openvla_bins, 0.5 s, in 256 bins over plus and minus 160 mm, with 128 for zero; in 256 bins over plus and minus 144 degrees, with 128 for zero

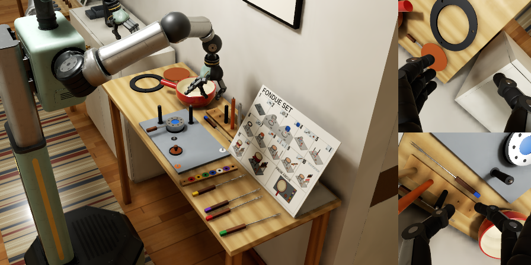R 52 -152 1888, 1 81 59, -96 -16 24, 29, tips 0 -24 145, 23 102 129, 0 22 146, -23 102 129. L -347 -462 2230, 33 81 48, -85 3 53, 88, tips 0 54 145, 23 -52 147, 0 -52 147, -23 -52 147. Base. Camera 1135, -1 -81 -59

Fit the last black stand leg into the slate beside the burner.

175 134 132 128 119 121 60 128 128 128 128 128 128 128 128 128 128 128 128 128 128 128 128 128 128 180 128 128 128 128 128 128 128 128 128 128 128 128 128 128 128
